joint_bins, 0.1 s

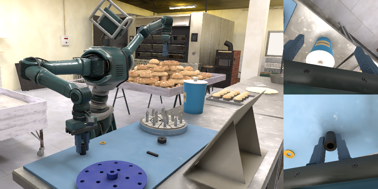R joints 88 128 -103 112 -94 76 15, 148 -581 36, 0 0 -100, -50 -87 0, 23. L joints 155 45 -121 104 135 -99 51, 356 217 375, 0 0 -100, 0 100 0, 110. Torso joints 479. Base. Camera 540 -1359 436, -20 96 -21, 98 21 3

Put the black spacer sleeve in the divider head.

127 129 133 129 130 132 128 0 128 128 128 128 128 128 128 255 128 128 128 128
